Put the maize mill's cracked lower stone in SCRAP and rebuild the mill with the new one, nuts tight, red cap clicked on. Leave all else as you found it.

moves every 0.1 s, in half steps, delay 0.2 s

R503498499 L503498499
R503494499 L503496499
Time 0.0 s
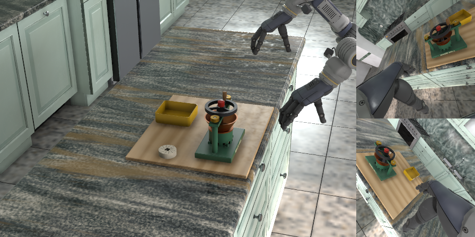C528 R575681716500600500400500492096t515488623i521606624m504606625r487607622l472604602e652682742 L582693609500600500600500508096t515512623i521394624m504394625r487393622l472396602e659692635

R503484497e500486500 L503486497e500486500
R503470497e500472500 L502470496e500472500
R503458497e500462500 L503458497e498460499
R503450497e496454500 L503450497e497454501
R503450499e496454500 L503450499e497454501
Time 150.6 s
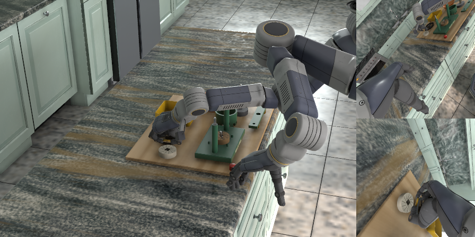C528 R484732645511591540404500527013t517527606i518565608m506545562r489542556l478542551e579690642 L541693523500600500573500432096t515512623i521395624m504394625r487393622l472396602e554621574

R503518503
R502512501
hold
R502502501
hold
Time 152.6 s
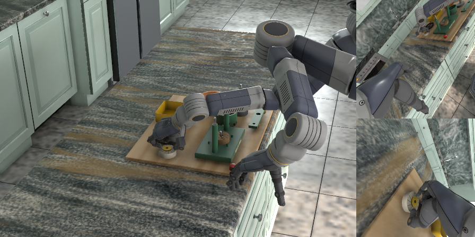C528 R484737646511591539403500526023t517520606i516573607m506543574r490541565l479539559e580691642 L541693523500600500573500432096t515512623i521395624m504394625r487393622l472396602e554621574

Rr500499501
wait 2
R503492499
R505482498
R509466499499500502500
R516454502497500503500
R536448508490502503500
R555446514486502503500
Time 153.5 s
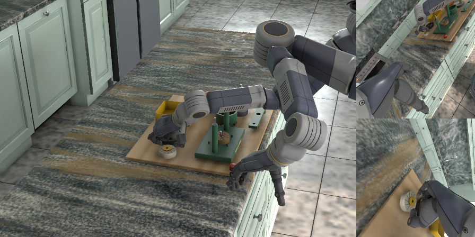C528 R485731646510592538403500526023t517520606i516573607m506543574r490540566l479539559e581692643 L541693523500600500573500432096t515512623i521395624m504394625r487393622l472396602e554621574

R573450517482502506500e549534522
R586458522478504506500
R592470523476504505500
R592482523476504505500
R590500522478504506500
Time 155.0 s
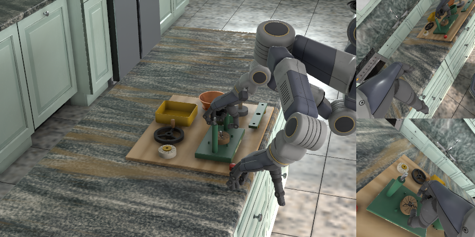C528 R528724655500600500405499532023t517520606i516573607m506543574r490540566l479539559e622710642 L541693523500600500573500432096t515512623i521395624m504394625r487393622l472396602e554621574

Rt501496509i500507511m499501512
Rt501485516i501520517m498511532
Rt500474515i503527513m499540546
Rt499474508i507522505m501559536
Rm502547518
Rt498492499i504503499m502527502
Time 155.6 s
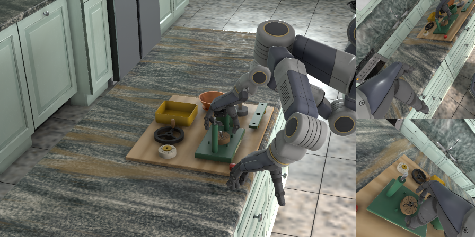C528 R528724655500600501405500532080t517496624i520602625m505579623r490540566l479539559e621710642 L541693523500600500573500432096t515512623i521395624m504394625r487393622l472396602e554621574

hold
Ri501501500
R502500501t499506501i500491501m500494500
R500502500t500512501i500484501m500487500
R500504500498500499500t500513501m500488500
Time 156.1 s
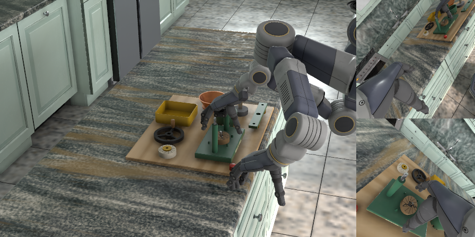C528 R528724655500600501405499532096t515489623i524603625m507604625r490540566l479539559e621710642 L541693523500600500573500432096t515512623i521395624m504394625r487393622l472396602e554621574

R500508500t500507500i500496500m500495500
R500514500t500505500i500498500m500495500
R502524501t500504500i500497500m500497500
R503530499t500502500i500499500m500499500
R503526499t500509500i500492500m500493500
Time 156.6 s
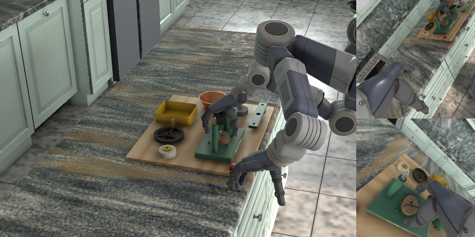C528 R527728655500600500405500531072t515503624i523589625m507591625r490540566l479539559e623710642 L541693523500600500573500432096t515512623i521395624m504394625r487393622l472396602e554621574

R501516498t500512500i500489500m500488500
Rm500488500
Ri500497500m500497500r500500499
Rt501513499i500495500m500497499r500500497l500501498
Rt501522497i499491499m499494498l501500497
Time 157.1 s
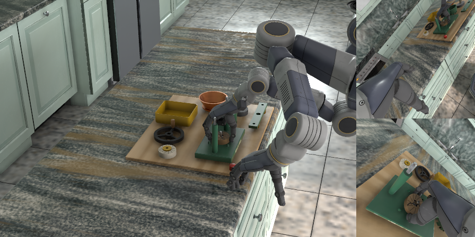C528 R527732655500600500405500532054t515512625i524580625m507581625r490540566l479539559e624710641 L541693523500600500573500432096t515512623i521395624m504394625r487393622l472396602e554621574

Rm499493498r500500497l501501497
Rt501522496i499487498m500489498r500500497l501501498
Ri499486498l501500498
Rr500500497l500500498
R502496501t502522496l500500498
R502492501
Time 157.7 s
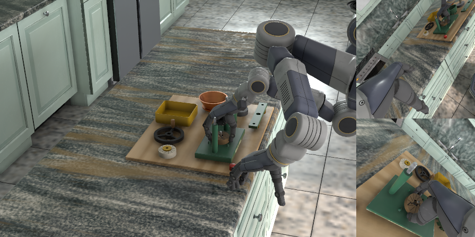C528 R527732655500600500405500532051t515514624i524580625m507581625r490540561l479540555e624710641 L541693523500600500573500432096t515512623i521395624m504394625r487393622l472396602e554621574

R502480501r500501497l500501498
R503458499
R499440502
R494430510500504500500r500501499l500501499
R484436524500508500500
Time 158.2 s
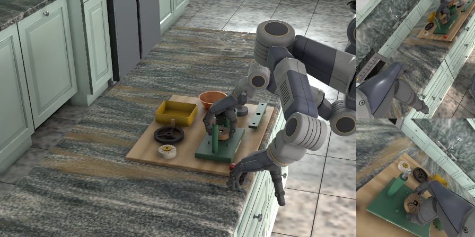C528 R527724655500600500405500532051t515514624i524580625m507581625r490541557l478541552e621709643 L541693523500600500573500432096t515512623i521395624m504394625r487393622l472396602e554621574

R467462545500514500500
R453488563500520500500r500501499
R443506576500524500500
R438516583500526500500
R437518584500526500500
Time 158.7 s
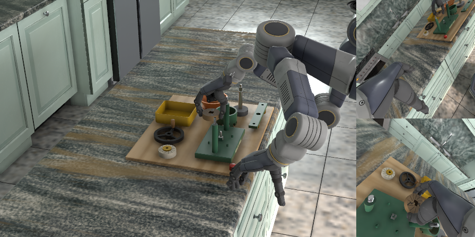C528 R516716669500600500411501546051t515514624i524580625m507581625r490542556l478542551e606705649 L541693524500600500573500432096t515512623i521395624m504394625r487393622l472396602e554621574

R437518584501526503500
R437516584501526503500
R439516581502526501500
R445516577502524501500
R453516563501520503500
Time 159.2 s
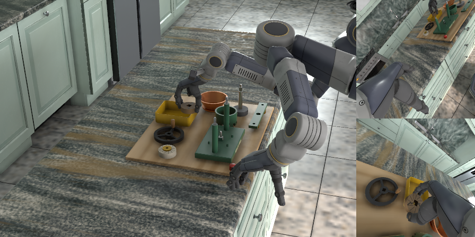C528 R498722692501600499425501566051t515514624i524580625m507581625r490542556l478542551e590696657 L541693524500600500573500432096t515512623i521395624m504394625r487393622l472396602e554621574

R470510542501514503500
R485504522502508501500
R494502508502504501500
R499500502
hold
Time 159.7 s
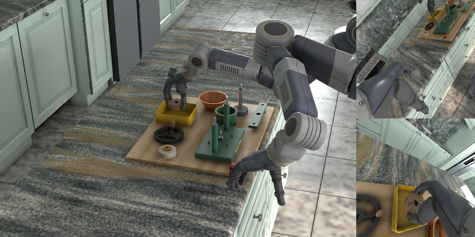C528 R490725703501600499433501575051t515514624i524580625m507581625r490542556l478542551e582688660 L541693524500600500573500432096t515512623i521395624m504394625r487393622l472396602e554621574

hold
hold
R504502502
R507512503502500501500
R509526504
R507536503
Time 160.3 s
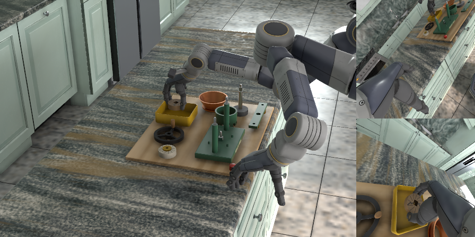C528 R490726704500600500433500575051t515514624i524580625m507581625r490542556l478542551e582689660 L541693524500600500573500432096t515512623i521395624m504394625r487393622l472396602e554621574

R504538502
R503534499t502517498i499490499m500492499
R503522499t500506500i500497500m500497500
R503510499t500499500i500501500m500501500
R503502497t500498500i500502500m500502500
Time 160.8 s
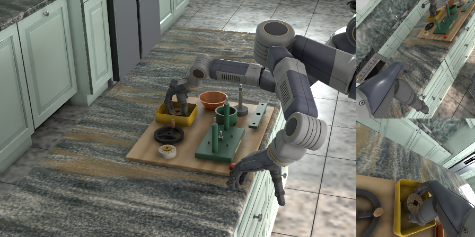C528 R491736705500600500433500575052t516513625i524580625m507581625r490542556l478542551e584690660 L541693524500600500573500432096t515512623i521395624m504394625r487393622l472396602e554621574

R503500497t500497500i500503500m500503500
Rt500496500i500504500m500504500
Rt500494500i500506500m500506500r500500503l501498502
Ri500504500m500506500r500499504l500499503
Rm500505500r500498507l501498506
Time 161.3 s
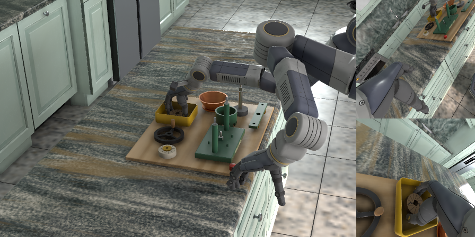C528 R491737704500600500433500575063t515508625i524586625m507586625r490542557l478541552e584690660 L542693524500600500573500432096t515512623i521395624m504394625r487393622l472396602e554621574

R503496499t500498500i500502500m500506500r500500504
R503486499r500500504l500500503
R503470499m499500500l500500502
R503448499m500497500l500500502e495492511
R500432494r500500502
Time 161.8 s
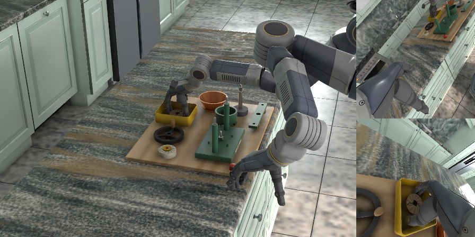C528 R491734704500600500433500575071t515505625i524589625m506593625r490541564l478540558e584690660 L541693524500600500573500432096t515512623i521395624m504394625r487393622l472396602e554621574

R499430482500496500500m500498500r500499501
R496444462500492500500r500499501
R495472438500486500500
R493496417500482500500
R490510403500478500500
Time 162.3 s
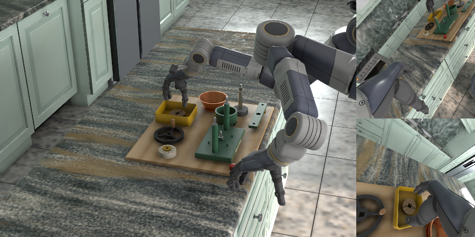C528 R490719696500600500429500570070t515505625i524589625m506590625r490540566l479539559e583690659 L541693524500600500573500432096t515512623i521395624m504394625r487393622l472396602e554621574

R489518396500476500500
R489522396500476500500
R489522396500476500500
R489520396499476502500
R490520399499478502500
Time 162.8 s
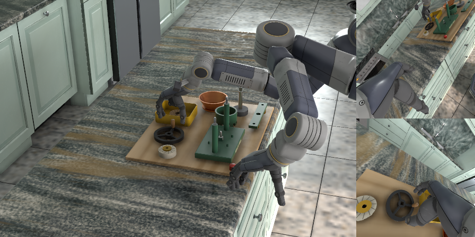C528 R486724668500600501415499553070t515505625i524589625m506590625r490540566l479539559e585694651 L541693524500600500573500432096t515512623i521395624m504394625r487393622l472396602e554621574

R491518406500478500500
R494516424498482499500
R497510449498488499500
R499506471500494500500
R499500487
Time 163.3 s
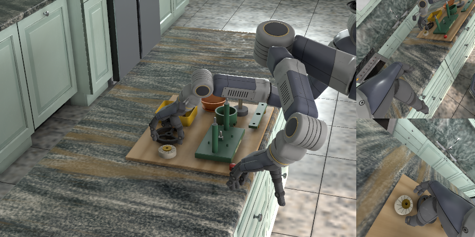C528 R483729646500600500407500537070t515505625i524589625m506590625r490540566l479539559e585695645 L541693523500600500573500432096t515512623i521395624m504394625r487393622l472396602e554621574

hold
hold
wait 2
R503508499500498500500
R503518499500496500500
R504528502
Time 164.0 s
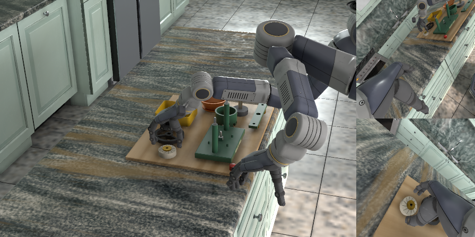C528 R483730644499600500407499536070t515505625i524589625m506590625r490540566l479539559e585695645 L541693523500600500573500432096t515512623i521395624m504394625r487393622l472396602e554621574

R504532502498498499500t500502500i499496500m500496500
R503526499t500510500i499488500m500488500
R502514501
R502504501t500509500i500495500m500495500
Rt500499500i501500500
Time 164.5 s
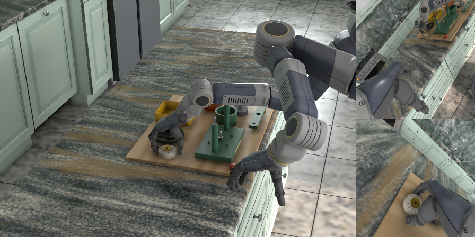C528 R483737644500600499406501534057t515510625i523582626m506582625r490540566l479539559e586696645 L541693523500600500573500432096t515512623i521395624m504394625r487393622l472396602e554621574

R503500499t500507499i500497499m500497499r500500499l500500499
Rt501516498i499492499m500492498r500500497l500500497
Rt501521497i499490499m500490498l501500497
Ri499490499r500500497
Rt501522497i499487499m500488498r500500497l501501498
Rl500500498
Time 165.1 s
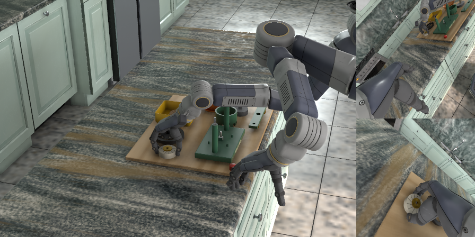C528 R483737644500600499406500534052t515513624i524579625m506579625r490540563l479539556e586696645 L541693523500600500573500432096t515512623i521395624m504394625r487393622l472396602e554621574

Rt502522496r500500497l500500498
R504496500t502523496i499489498r500500497l500500498
R508490501
R519478506500496500500r499501498l500501498
R537468509499494502500
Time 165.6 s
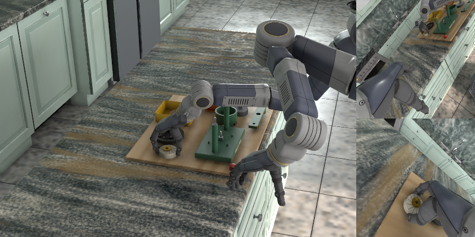C528 R484737644500600500406501534051t515512624i524578625m506579625r491540558l479540553e586696645 L541693523500600500573500432096t515512623i521395624m504394625r487393622l472396602e554621574

R561462514500490500500
R579458519500488500500r500501499l500501499
R588458523500486500500
R592462523500484500500
R594466523500484500500t502523496r500502499
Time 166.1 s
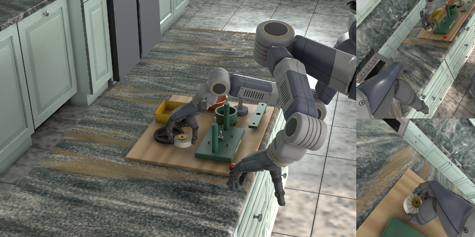C528 R501727648499600499403500525051t515512624i524578625m506579625r490541557l478542551e600704646 L542693523500600500573500432096t515512623i521395624m504394625r487393622l472396602e554621574

R592470523501484498500
R582480521501486498500
R569492517501488498500
R546500510
R524502505498496499500
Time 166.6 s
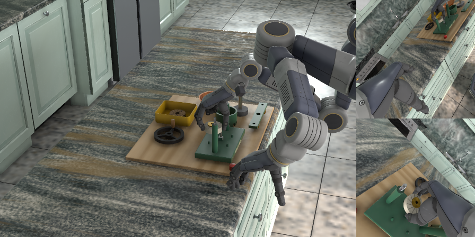C528 R524721654499600500401499511051t515512624i524578625m506579625r490543556l478542551e616709644 L542693524500600500573500432096t515512623i521395624m504394625r487393622l472396602e554621574

R512502503
hold
hold
hold
hold
hold
